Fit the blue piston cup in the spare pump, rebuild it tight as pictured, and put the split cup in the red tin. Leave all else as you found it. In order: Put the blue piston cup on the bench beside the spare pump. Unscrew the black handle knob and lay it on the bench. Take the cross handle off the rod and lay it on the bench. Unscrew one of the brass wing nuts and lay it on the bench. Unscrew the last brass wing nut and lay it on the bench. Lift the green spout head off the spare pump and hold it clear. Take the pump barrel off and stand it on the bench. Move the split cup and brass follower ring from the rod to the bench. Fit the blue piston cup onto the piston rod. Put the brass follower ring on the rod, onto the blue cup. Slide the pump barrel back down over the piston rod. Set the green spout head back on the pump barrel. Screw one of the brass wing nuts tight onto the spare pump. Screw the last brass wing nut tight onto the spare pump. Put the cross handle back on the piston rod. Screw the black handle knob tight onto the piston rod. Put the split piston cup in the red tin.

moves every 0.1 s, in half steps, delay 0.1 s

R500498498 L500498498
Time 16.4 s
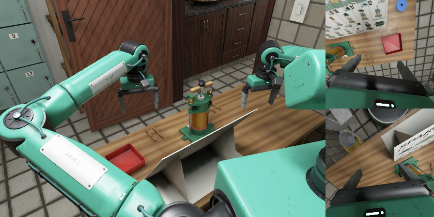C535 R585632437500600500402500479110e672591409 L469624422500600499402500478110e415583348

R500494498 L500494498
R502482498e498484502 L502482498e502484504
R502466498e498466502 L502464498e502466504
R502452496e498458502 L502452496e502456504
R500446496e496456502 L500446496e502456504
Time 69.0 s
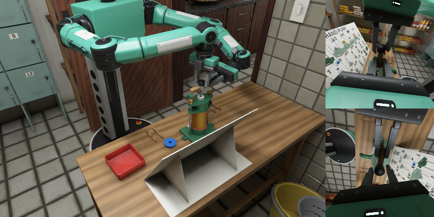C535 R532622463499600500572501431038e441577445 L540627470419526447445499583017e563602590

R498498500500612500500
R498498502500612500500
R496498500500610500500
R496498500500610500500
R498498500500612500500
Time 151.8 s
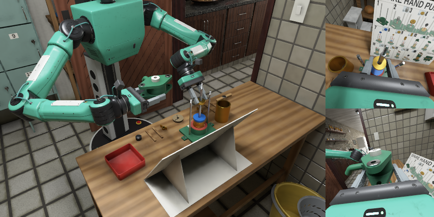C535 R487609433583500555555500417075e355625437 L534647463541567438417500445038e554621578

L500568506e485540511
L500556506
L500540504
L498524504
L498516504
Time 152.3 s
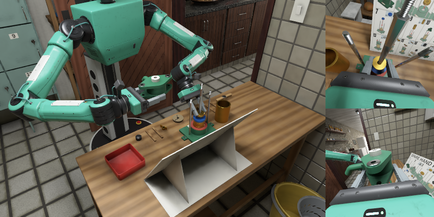C535 R487609433583500555555500417075e355625437 L534664463541567438416500445038e550631581

L500510504
L500504504
hold
hold
L498496502
hold
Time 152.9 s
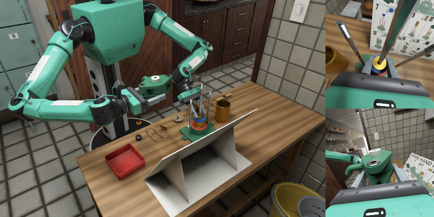C535 R487609433583500555555500417075e355625437 L534665463541567438417500445038e550631582

hold
hold
L500498502500500500522
hold
hold
hold
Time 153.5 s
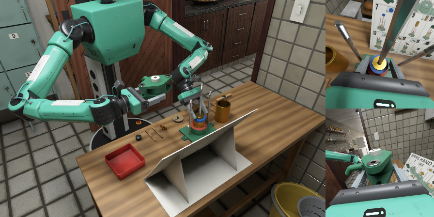C535 R486609433583500555555500417075e355625437 L534665463541567438417500445060e550631581

L496492508
L491482517
L485472525
L482466533
L484462539496504498530
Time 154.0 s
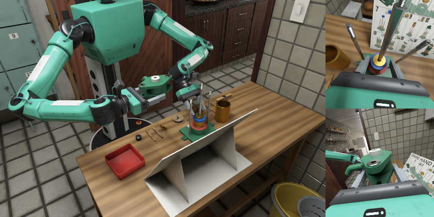C535 R487609433583500555555500417075e355625437 L531661466541567438417500445060e551631583

L493460545490510493500
L519464547477518487500
L549474547463528482500
L569480550453538481500
L575484554449544483500
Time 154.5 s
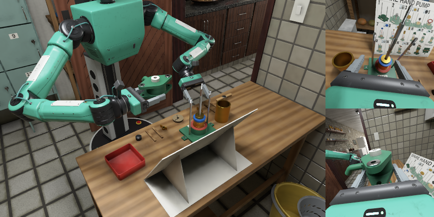C535 R486609433583499555555500417075e355625437 L537653478535548419408499460090e557628602

L573492558455546487500
L572506560467546492500
L572520560484546497500
L570532560498544498500
L567538558508542500500
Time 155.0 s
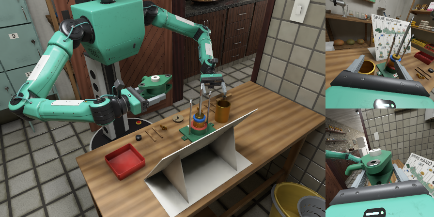C535 R487609433583500555555500417075e355625437 L559656495494520402400501506090e558622639

L563544556516540497500
L555540549518534495500
L538536534514528497500
L521528513510520497500
L506520492506510498500
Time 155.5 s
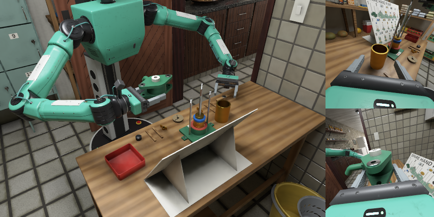C535 R487609433583500555555500417075e355625437 L572666505468532411406500534090e562612637

L497510486504504498500
L494502492
L498498500500500500500
R498494504
hold
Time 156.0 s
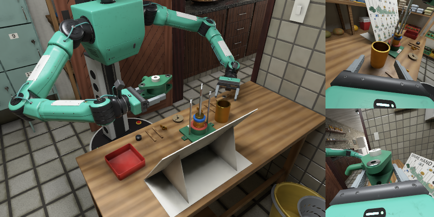C535 R487609433583500555555500417075e355625437 L572668503465534413407500537090e563612632

hold
hold
L496498500
hold
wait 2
L491504484
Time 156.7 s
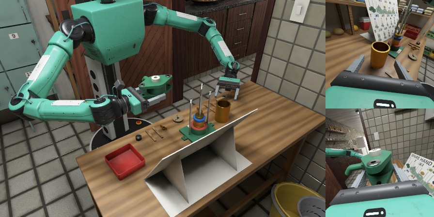C535 R487609433583500555555500417075e355625437 L572669503465534413407500537090e563612632

L484510467
L479516455
L479518449
L479516455
L482512465
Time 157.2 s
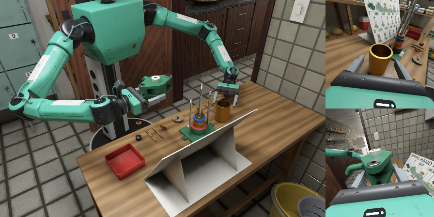C535 R487609433583500555555500417075e355625437 L567673492465534413407500537090e563616624

L488508473
L491506479
L493502490
hold
hold
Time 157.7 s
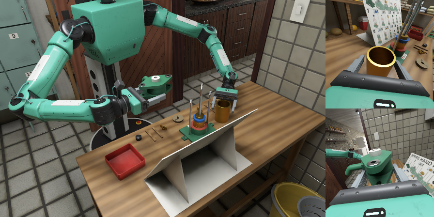C535 R487609433583500555555500417075e355625437 L565675486465534413407500537090e562619617

L500498504500500500470
L500498502
hold
hold
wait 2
L496474502
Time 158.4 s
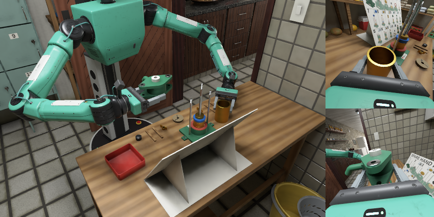C535 R487609433583500555555500417075e355625437 L565675486465534413407500537071e562619617

L494448502e512466503
L488414501e517448509
L476394503498502498500e517440513
L466388504e515438513
L462392504498504500500e513438511
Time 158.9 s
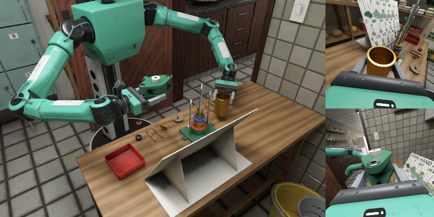C535 R487609433583500555555500417075e355624437 L561658486465535413407500537071e566605621

L460394504e510438507
L460394504e508436506
L460394504498504500500e506432502
L458394504e504432500
Re510504499 L458392502498504500500e500436500
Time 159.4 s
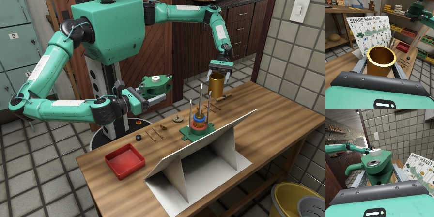C535 R487609433583500555555500417075e355625437 L552633486463535414408500540071e568589624

L458394500e498434498
L457398488498504500500e497434482
L454404473498504502500e496440464
L455422449498506500500e496454438
L456444428498506500500e497472418
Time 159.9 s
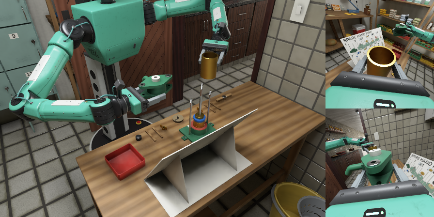C535 R487609433583500555555500417075e355625437 L541607483460535415410499543071e567569621

L463464422498506500500e497490412
L470482430498506500500e495504420
L479508453e496518438
L489532475e500532460
L498552494498500500500e505552480
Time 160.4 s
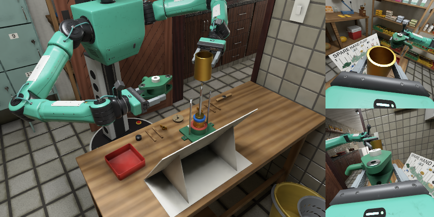C535 R487609432583500555555500417075e355625437 L531601463455535418412500548071e566565601

L500568504e505560486
L502574506e506564492
L500574504e501566490
L500572506e502562492
L498576506e497570490
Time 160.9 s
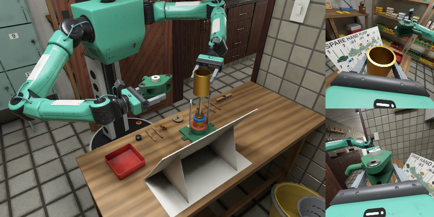C535 R487609433583500555555500417075e355625437 L531620461455535418412500548071e567580597

L500568504e495570490
L498572508e493570490
L498562506e494560494
L498544504e494544494
L498530504e494534494
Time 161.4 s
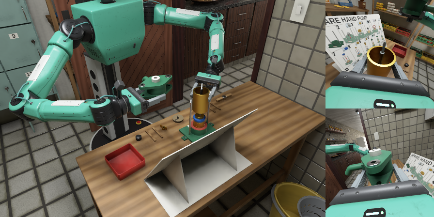C535 R487609433583500555555500417075e355625437 L531643462455535418412500548071e566598596

L498522506e494530494
L498514506e496522494
L498510504e496520494
L498504504498500502500e496516494
L500498504
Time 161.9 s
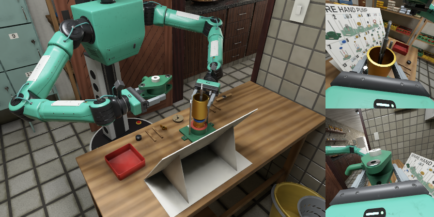C535 R487609433583500555555500417075e355625437 L531649462455535418412500548071e565602596

hold
L498492504
hold
L498492504498500500500
hold
L500494506
L500496506
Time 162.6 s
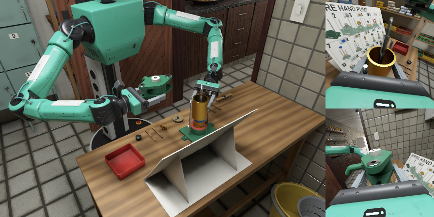C535 R487609433583500555555500417075e355625437 L531650462455534418412500548071e565603596

hold
L498496504
L498496504
L498498504
hold
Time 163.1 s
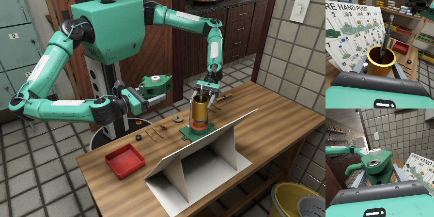C535 R487609433583500555555500417075e355625437 L531651462455534418412500548071e565604596

L498496504498500500500
L500496504
L500498506
L498498506
hold
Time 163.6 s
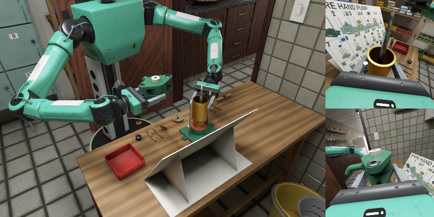C535 R487609433583500555555500417075e355625437 L531652462455534417412500548071e564605596

L500494504
hold
hold
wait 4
L498492506
hold
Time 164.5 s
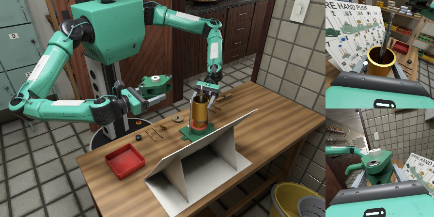C535 R487609433583500555555500417075e355625437 L531652462455534417412500548071e564605596

L500490506
hold
L498494504
hold
L498498504
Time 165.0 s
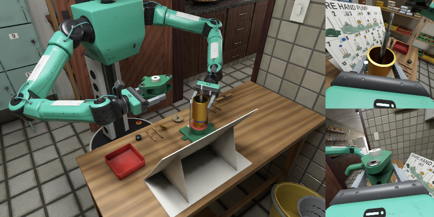C535 R487609433583500555555500417075e355625437 L531652462455534417412500548071e565605597

hold
L498496504
L500496504
L500500504
L500502504
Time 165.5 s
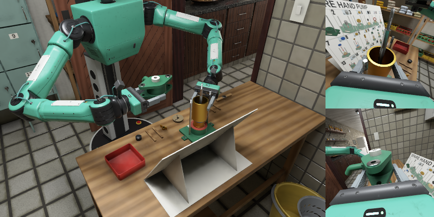C535 R487609433583500555555500417075e355625437 L531653462455534417412500548071e564606597

L498504504
L498504504
L498502506
L500502506
L500502504
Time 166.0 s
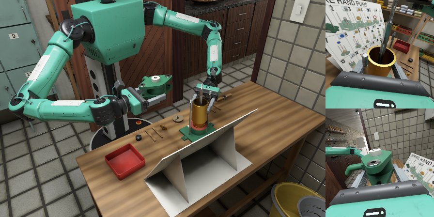C535 R487609433583500555555500417075e355625437 L531655462455534417412500548071e564608597

L498502504
L498502504
L500504504
L500504504
L498504504
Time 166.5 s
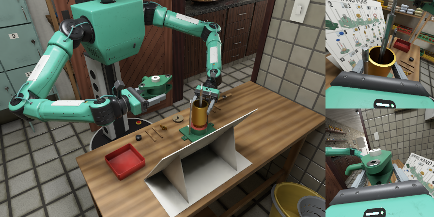C535 R487609433583500555555500417075e355625437 L531659462455534417412500548071e563611596

L498502504
L498502504
L498502504
L498504504
L500504504
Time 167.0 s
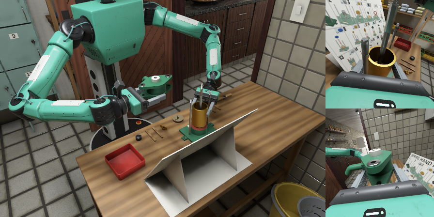C535 R487609433583500555555500417075e355625437 L531661462455534417412500548071e562612596

L500502504
L498502504
L498502504
L498494504
hold
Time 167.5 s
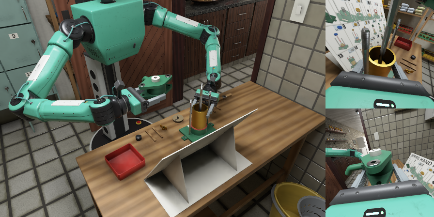C535 R487609433583500555555500417075e355625437 L531663462455534417412500548071e562614596

hold
hold
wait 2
R504494508 L500492504498500500519
R513494513 L500494508500500498500
R521494519 L510492527
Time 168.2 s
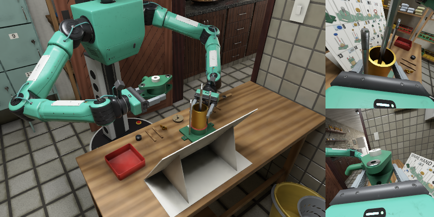C535 R487609433583500555555500417075e356625437 L531662462455534417412500548084e562614596

R527494522 L523484547
R536492528 L538472570
R542492534 L547466587500502500460
R548494537 L549474591508516496460
R554492541 L543490586515534489460
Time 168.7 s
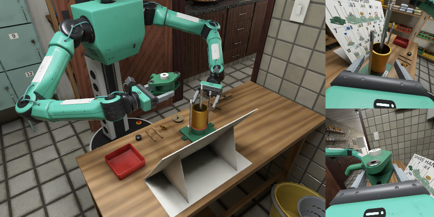C535 R496609439583500555555500417075e363627436 L539657476455535418412500548089e565609611

R563494544 L543508580523552481469e511446487
R569494548 L545522578528566472500
R569494550 L547524577528572466500
R569492552 L549526579524576461500
R563492548 L540524572520576457500
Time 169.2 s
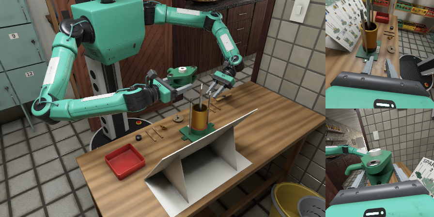C535 R514609451583500555555500417075e378629436 L551660498433560456446501584036e568596609

R557494545 L526522561513576455500e494460438
R550494537 L507522544507576453500
R542498532 L488522527499578452500
R531508524 L468524508493576452500
R523518521 L453520493487574455500
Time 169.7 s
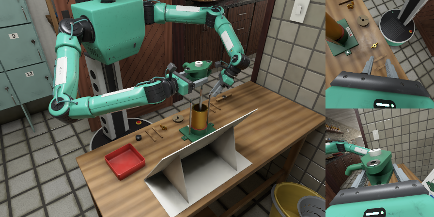C535 R530610462583500555555500417075e393630437 L557667513453588506516502599036e567587596

R515526515 L445518483482574459500e492474462
R509532510 L443518481476572463500e492476470
R502534504 L447520481476562471500e492486474
R498534504e503520510 L455524485479550481500
R498528502e503512512 L473526490485530489500
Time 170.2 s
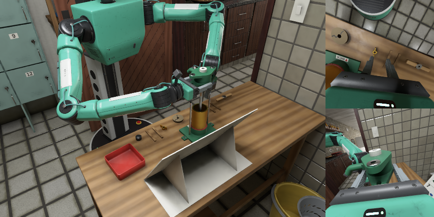C535 R535620465583500555555500417075e397636441 L542674508496600505578500563036e565580588

R498526502 L488528497494512494500
R498526504 L494520502498504498500
R498518502
R498514502
R498512502
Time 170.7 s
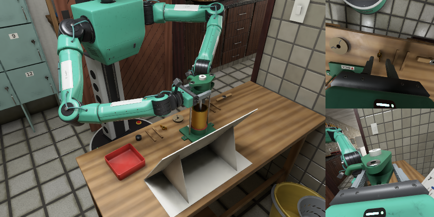C535 R535628465583500555555500417075e396640444 L540679507500600500584500555036e564581586

R498512502
R498510502
R498506504
R498502504
R496498502
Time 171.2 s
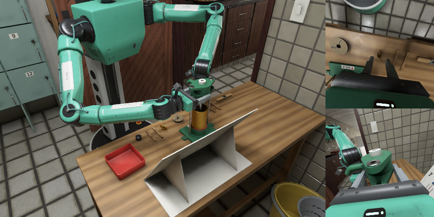C535 R535632465583500555555500417075e396642445 L540679507500600500584500555036e564581586

R496496502
R498496502
hold
hold
hold
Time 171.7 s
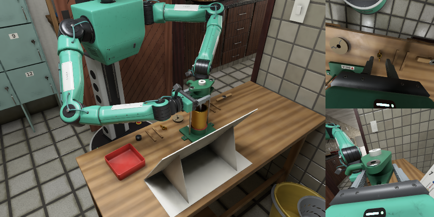C535 R535633465583500555555500417075e396642445 L540679507500600500584500555036e565581586

hold
hold
R496492500
hold
R496492502
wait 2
R498494502
hold
R498494502500500498500
R498496502
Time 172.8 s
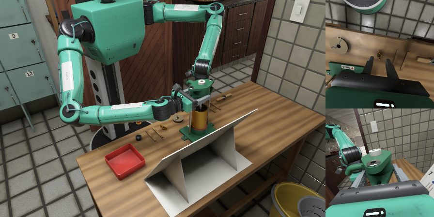C535 R534633465583500555555500417075e396642445 L540679507500600500584500555036e565581586

R498498502500500500500
R498498502
hold
R498498502
hold
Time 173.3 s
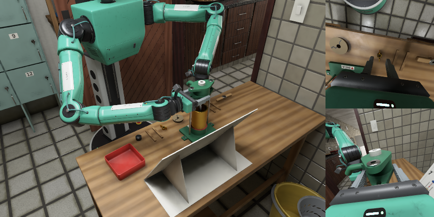C535 R534634465583500555555500417075e396642445 L540679507500600500584500555036e565581586

R498498502
hold
R498498502
R498498502
R498498502
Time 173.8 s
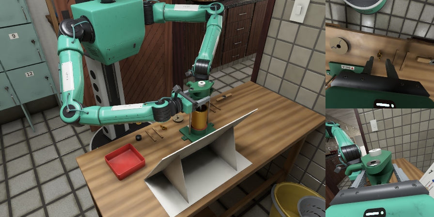C535 R534635465583500555555500417075e396643446 L540679507500600500584500555036e565581586

R498498502
R498500502
R498500502
hold
R498496502
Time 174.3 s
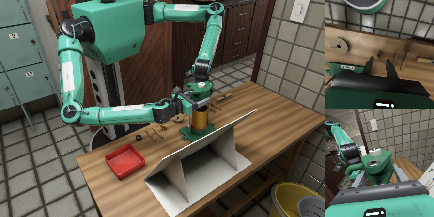C535 R534636464583500555555500417075e396644446 L540679507500600500584500555036e565581586

hold
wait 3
R498494504
R498498504
R498502502
R496504502
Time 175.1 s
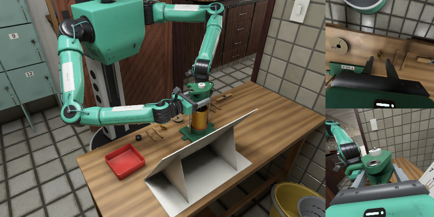C535 R534637465583500555555500417075e396644446 L540679507500600500584500555036e565581586

R498504502
R498504502
R498504502
R498504502
R498504502
